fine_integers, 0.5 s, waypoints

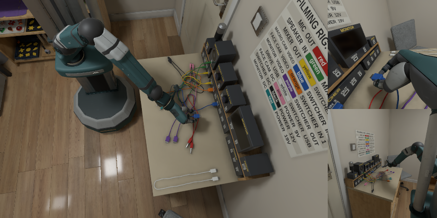R 517 594 109, -2 84 -54, 100 3 0, 7, tips 16 32 124, 15 62 125, 6 45 62. Base. Camera 808 355 996, -37 10 -92, 17 99 4
51742,59398,10872,-15953,-16359,-8649,715,1582,3157,12404,1523,6248,12547,640,4497,6217,0,0,0

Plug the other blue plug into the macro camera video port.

59687,59116,9914,-16699,-15830,-9045,0,1794,4652,12006,1823,4747,12046,633,4506,6296,0,0,-1
